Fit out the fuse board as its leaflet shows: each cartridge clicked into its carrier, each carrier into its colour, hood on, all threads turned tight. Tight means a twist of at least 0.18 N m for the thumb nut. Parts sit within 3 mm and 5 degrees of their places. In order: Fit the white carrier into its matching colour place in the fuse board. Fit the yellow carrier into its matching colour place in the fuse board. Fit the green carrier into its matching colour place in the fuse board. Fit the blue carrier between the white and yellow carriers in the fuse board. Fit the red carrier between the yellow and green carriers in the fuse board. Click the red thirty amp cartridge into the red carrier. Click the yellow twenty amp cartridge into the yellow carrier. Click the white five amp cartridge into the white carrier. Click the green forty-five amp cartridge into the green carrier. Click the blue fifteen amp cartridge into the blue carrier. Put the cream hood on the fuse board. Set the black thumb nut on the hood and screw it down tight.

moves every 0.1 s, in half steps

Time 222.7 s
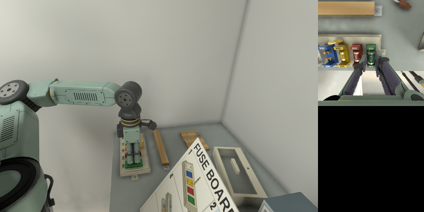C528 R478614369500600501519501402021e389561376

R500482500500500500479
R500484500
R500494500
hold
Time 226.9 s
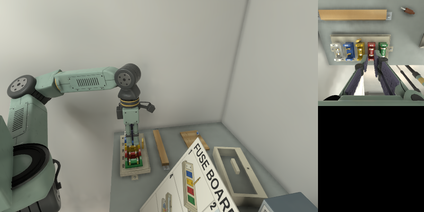C528 R477603379500600500518500402016e389561388

hold
hold
hold
R513500506500508500500
R529500517500520500500
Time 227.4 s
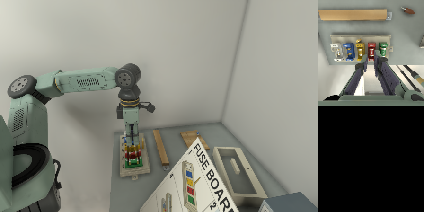C528 R478603380500600500516500401016e390561389

R557502531500538500500
R576502543500550500500
R589502549500558500500
R594502550502562499500
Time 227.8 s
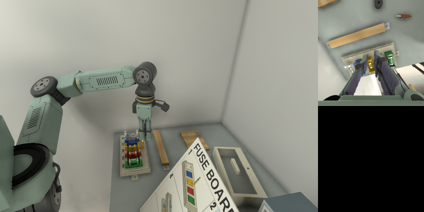C528 R489603387500600499489499401016e405564396

R595502552502564499500
R595502552502566499500e592500512
R595502552502566499500e588490502
R594500550502564499500e591496498
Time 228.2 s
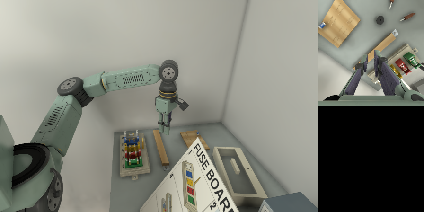C528 R512604399499600499440499420016e425565399

R595502552501562497500e594508496
R598502553501564497500
R595502552503564498500
R592500551503564498500
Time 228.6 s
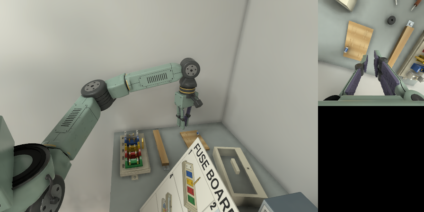C528 R532604410499600499411499455016e447567397

R586502548503562498500
R578506543503560498500
R559516532503544498500
R540524523502526499500
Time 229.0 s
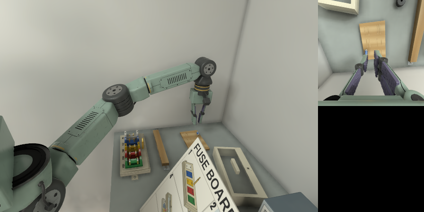C528 R548605419499600499400499493016e466569391

R524538516502512499500
R514548508
R505548504
R501538502
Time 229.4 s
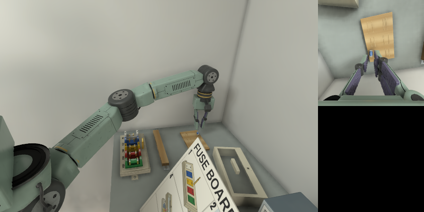C528 R551614421499600500400499499016e469573390

R500522500
hold
hold
hold
hold
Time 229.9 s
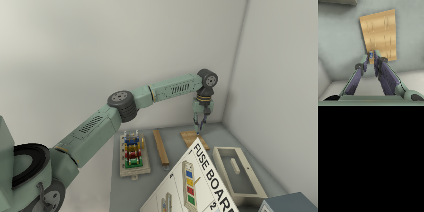C528 R551617421500600500400500499016e468575391

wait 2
R500512500
R500524500499500498500
R501530502
R500528500499502498500
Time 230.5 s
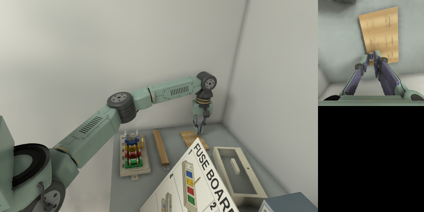C528 R551621421500600500400500498016e467577392

R500518500
hold
hold
R500500500500500500484
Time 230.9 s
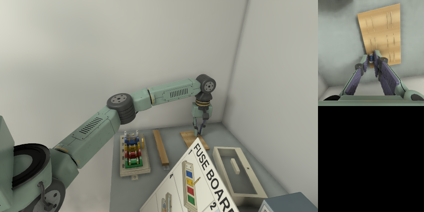C528 R551623421501600499400501499016e466578393

hold
hold
hold
hold
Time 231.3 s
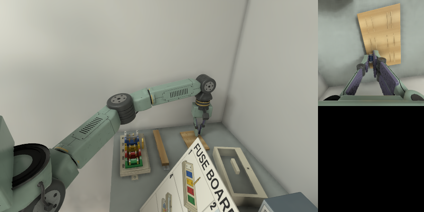C528 R551623421501600499400501499010e466578393

hold
hold
hold
R500484500
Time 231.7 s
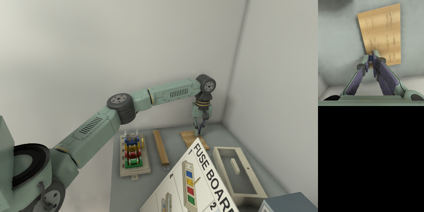C528 R551624421501600499400501499009e466578393

R498464501
R496434498
R491418496500498500500
R473418491501486502500
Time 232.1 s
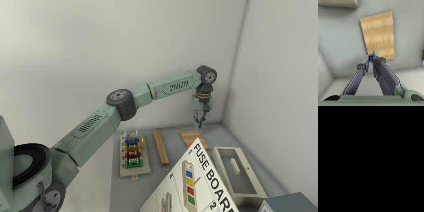C528 R550611421501600499400501499009e467572391

R449442486501472502500
R427468481500454500500
R414488478497440499500
R402498474498432501500
